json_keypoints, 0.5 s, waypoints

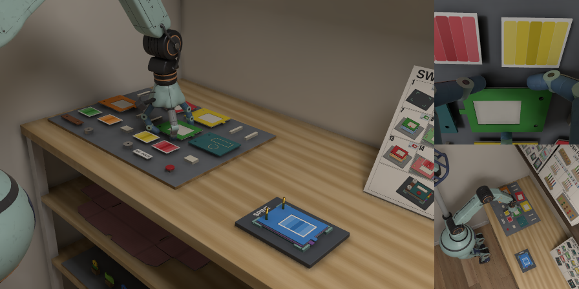R 506 50 16, 6 0 -100, 46 89 3, 85, tips 0 -37 137, 32 17 137, -68 39 147. Base. Camera -264 -878 580, 64 62 -44, 70 -71 2
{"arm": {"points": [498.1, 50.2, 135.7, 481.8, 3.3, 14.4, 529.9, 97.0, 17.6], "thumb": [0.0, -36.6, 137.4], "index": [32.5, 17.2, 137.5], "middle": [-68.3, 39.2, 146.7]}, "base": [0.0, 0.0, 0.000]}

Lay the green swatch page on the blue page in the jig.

{"arm": {"points": [498.3, 50.3, 153.3, 484.8, 9.9, 32.4, 525.8, 90.2, 34.6], "thumb": [0.0, -36.1, 137.4], "index": [31.8, 18.0, 137.5], "middle": [-57.7, 30.0, 150.2]}, "base": [-0.2, 0.0, 0.000]}
